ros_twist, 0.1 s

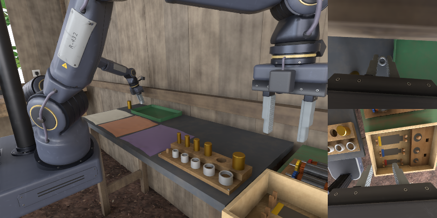R 359 -622 215, 0 0 -100, 0 -100 0, 47. L 689 445 57, 34 0 -94, 0 -100 0, 19. Base. Camera -17 -752 359, 58 77 -26, 79 -62 -6

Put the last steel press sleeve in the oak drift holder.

right_twist: {linear: {x: 0.000, y: 0.000, z: 0.000}, angular: {x: 0.00, y: 0.00, z: 0.00}}
right_gripper: {position: 0.047}
left_twist: {linear: {x: -0.051, y: -0.119, z: 0.072}, angular: {x: 0.00, y: 0.00, z: 0.00}}
left_gripper: {position: 0.015}
cmd_vel: {linear: {x: 0.000, y: 0.000}, angular: {z: 0.00}}
